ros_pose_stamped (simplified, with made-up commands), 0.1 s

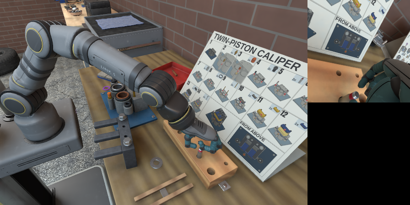R 481 -415 70, 3 -3 -100, 72 -69 5, 14, tips 14 21 90, 14 58 92, 5 36 62. Base. Camera 252 -620 457, 33 72 -62, 90 -44 -3
pose: {position: {x: 0.4809, y: -0.4149, z: 0.0698}, orientation: {x: 0.921, y: 0.390, z: 0.009, w: 0.022}}
gripper: {position: 0.0135}
thumb: {thumb_x: 0.0143, thumb_y: 0.0210, thumb_z: 0.0905}
index: {index_x: 0.0145, index_y: 0.0580, index_z: 0.0918}
middle: {middle_x: 0.0053, middle_y: 0.0362, middle_z: 0.0625}
base: {forward: 0.0000, left: 0.0000, turn_left: 0.000}

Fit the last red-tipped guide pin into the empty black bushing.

pose: {position: {x: 0.4807, y: -0.4150, z: 0.0525}, orientation: {x: 0.921, y: 0.390, z: 0.008, w: 0.022}}
gripper: {position: 0.0141}
thumb: {thumb_x: 0.0136, thumb_y: 0.0203, thumb_z: 0.0905}
index: {index_x: 0.0145, index_y: 0.0581, index_z: 0.0919}
middle: {middle_x: 0.0053, middle_y: 0.0362, middle_z: 0.0626}
base: {forward: -0.0001, left: 0.0001, turn_left: 0.000}
